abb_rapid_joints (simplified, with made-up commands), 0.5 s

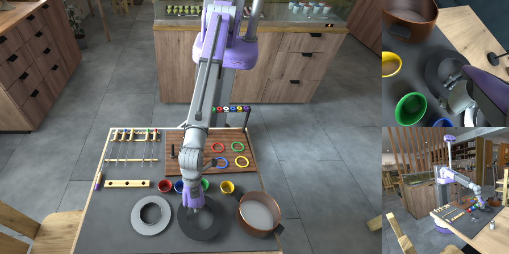R joints 0 76 278 7 -62 -27, 810 22 49, -33 -15 -93, 85 38 -36, 19, tips 14 34 121, 23 69 123, 6 67 123, -8 28 70, -17 29 62. Torso joints 697. Base. Camera 1182 55 841, -68 -11 -72, -19 98 3
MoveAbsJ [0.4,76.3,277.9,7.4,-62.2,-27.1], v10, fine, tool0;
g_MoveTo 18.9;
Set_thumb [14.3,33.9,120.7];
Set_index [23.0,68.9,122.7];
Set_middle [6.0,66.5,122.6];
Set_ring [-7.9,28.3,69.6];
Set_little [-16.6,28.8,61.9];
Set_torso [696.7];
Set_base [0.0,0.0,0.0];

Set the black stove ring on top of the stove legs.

MoveAbsJ [0.5,77.7,273.3,7.6,-63.1,-27.1], v40, fine, tool0;
g_MoveTo 4.1;
Set_thumb [19.2,62.2,106.5];
Set_index [21.7,55.5,119.6];
Set_middle [5.3,50.0,115.2];
Set_ring [-8.1,28.1,66.9];
Set_little [-15.6,29.1,63.8];
Set_base [0.0,0.1,0.0];
